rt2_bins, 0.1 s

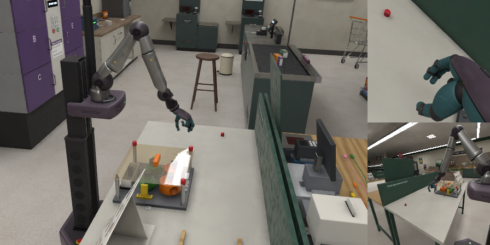R 518 10 132, -1 0 -100, 100 9 -1, 43, tips 15 17 124, 24 76 125, 6 76 125, -10 40 66, -22 39 59. Base. Camera 722 -1766 964, -10 91 -40, 99 13 4

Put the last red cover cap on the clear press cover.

0 141 141 124 129 128 131 139 128 128 128 128 128 128 128 128 128 128 128 128 128 128 128 128 128 128
